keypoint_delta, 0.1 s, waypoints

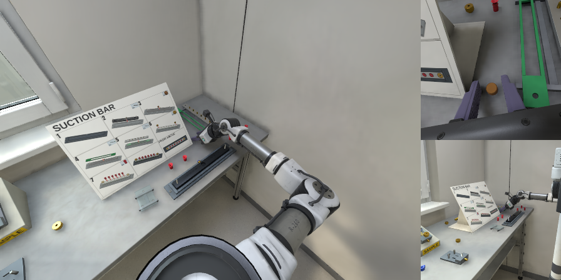R -68 579 589, -65 64 41, 53 0 85, 34. Base. Head -9 46. Camera 598, 0 72 70, 100 0 0

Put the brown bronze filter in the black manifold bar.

R500500500518500529482500471 B500500500 E504500
